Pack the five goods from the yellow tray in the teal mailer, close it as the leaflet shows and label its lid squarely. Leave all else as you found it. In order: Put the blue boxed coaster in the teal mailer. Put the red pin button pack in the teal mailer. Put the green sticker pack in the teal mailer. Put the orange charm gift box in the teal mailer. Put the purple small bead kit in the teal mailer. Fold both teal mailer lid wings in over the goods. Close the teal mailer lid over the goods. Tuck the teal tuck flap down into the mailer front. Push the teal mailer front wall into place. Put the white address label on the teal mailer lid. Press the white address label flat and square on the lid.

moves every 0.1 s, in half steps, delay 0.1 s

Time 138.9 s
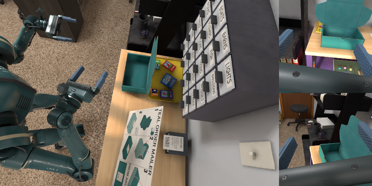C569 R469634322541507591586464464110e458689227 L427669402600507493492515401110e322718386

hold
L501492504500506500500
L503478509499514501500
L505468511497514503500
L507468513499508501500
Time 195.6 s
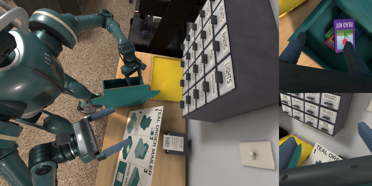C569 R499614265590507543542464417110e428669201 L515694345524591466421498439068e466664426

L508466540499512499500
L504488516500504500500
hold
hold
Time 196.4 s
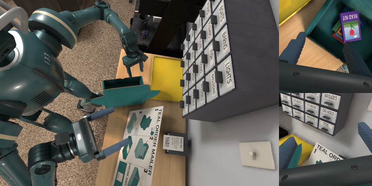C569 R497615267590507543542464417110e426669203 L515690352523591465418498443068e462659432

B461526495
B454530494
B450533493
B450533493
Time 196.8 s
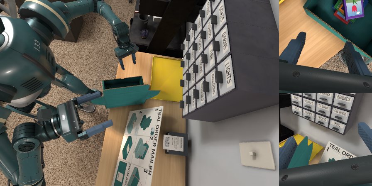C569 R481614282591507541541464416110e410669220 L501689367522591464417498444068e450659448

B453531493
B460527494
B469521495
B480514497
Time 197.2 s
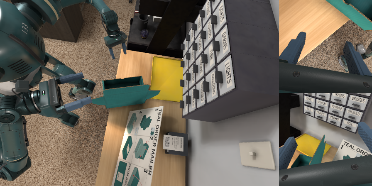C569 R467614298592507539539464415110e394669236 L488689382522591464416498446068e439659464

B492505499
hold
hold
R500504500 L500504500 B499501500
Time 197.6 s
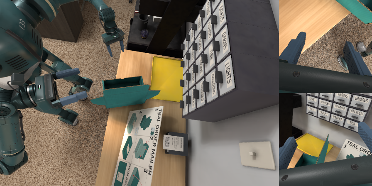C569 R466614299592507539539464415110e393669237 L487689383521591464416498446068e438659465

R499516501e500518500 L499518501e500518500
R499534501e500536500 L500534500e500536500
R501548499e497546500 L500546500e499544501
R501550499e494548500 L501550499e499542501
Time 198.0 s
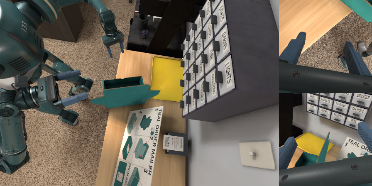C569 R465621299592507539539464415110e392676238 L487696383521591464416498446068e437665466

R499546501e497546500 L500546500e499542501
R500536500e506536500 L500534500e501540499
R500518500e508520500 L500518500e503528500
hold
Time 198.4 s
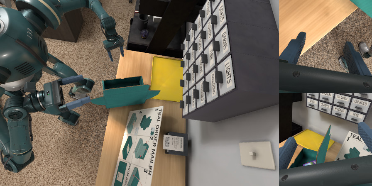C569 R465628299592507539539464415110e392683238 L486704383521591464416498446068e437673466

hold
hold
hold
L521498482500504500482
